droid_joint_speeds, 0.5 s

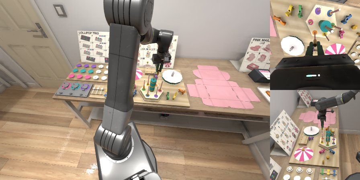R joints 45 34 79 0 67 -30, 377 -410 202, 0 0 -100, 26 97 0, 13. Torso joints 428. Camera -98 -31 685, 59 -24 -77, -38 -92 0

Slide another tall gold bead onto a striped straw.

[0.00, 0.02, 0.02, 0.00, -0.04, 0.00, 0.91, 0.000]
